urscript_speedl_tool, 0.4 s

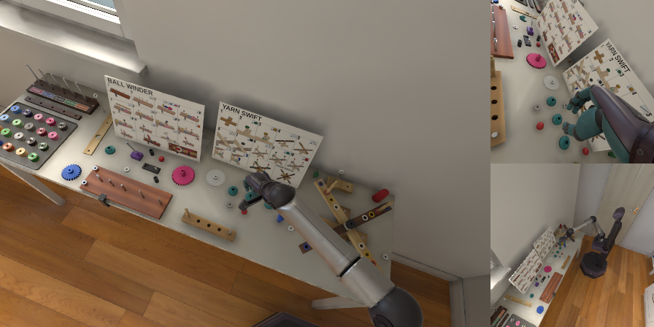R 110 867 386, 0 100 2, -39 -1 92, 25, tips 15 27 125, 23 67 126, 6 67 125, -10 40 66, -21 39 59. Base. Camera 1058, 9 86 50, 100 -10 0

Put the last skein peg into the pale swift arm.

speedl(in_tool([0.226, 0.052, 0.025, 0.01, 0.02, -0.11]), a=5)
rq_move(189)
set_thumb([0.000, 0.000, 0.000])
set_index([0.000, 0.000, 0.000])
set_middle([0.000, 0.000, 0.000])
set_ring([0.000, 0.000, 0.000])
set_little([0.000, 0.000, 0.000])
set_base([0.000, 0.000, 0.000])
